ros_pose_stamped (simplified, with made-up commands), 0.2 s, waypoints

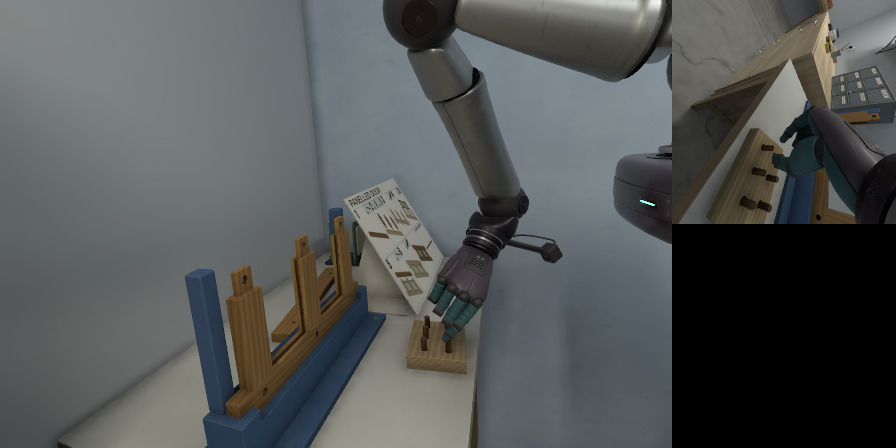R 376 -4 67, 46 -1 -89, 2 100 0, 11, tips 15 29 125, 15 65 125, 6 44 74, -10 40 66, -21 39 60. Base. Camera 314 571 377, 39 -90 -21, -92 -38 -9
pose: {position: {x: 0.3763, y: -0.0036, z: 0.0668}, orientation: {x: 0.009, y: 0.972, z: -0.003, w: 0.235}}
gripper: {position: 0.0107}
thumb: {thumb_x: 0.0149, thumb_y: 0.0285, thumb_z: 0.1247}
index: {index_x: 0.0152, index_y: 0.0649, index_z: 0.1253}
middle: {middle_x: 0.0063, middle_y: 0.0435, middle_z: 0.0740}
ring: {ring_x: -0.0098, ring_y: 0.0403, ring_z: 0.0660}
little: {little_x: -0.0213, little_y: 0.0389, little_z: 0.0596}
base: {forward: 0.0000, left: 0.0000, turn_left: 0.000}

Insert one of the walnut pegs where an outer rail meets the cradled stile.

pose: {position: {x: 0.3761, y: -0.0044, z: 0.0493}, orientation: {x: 0.008, y: 0.973, z: -0.002, w: 0.232}}
gripper: {position: 0.0033}
thumb: {thumb_x: 0.0149, thumb_y: 0.0345, thumb_z: 0.1247}
index: {index_x: 0.0152, index_y: 0.0609, index_z: 0.1253}
middle: {middle_x: 0.0062, middle_y: 0.0434, middle_z: 0.0738}
ring: {ring_x: -0.0098, ring_y: 0.0403, ring_z: 0.0657}
little: {little_x: -0.0210, little_y: 0.0389, little_z: 0.0597}
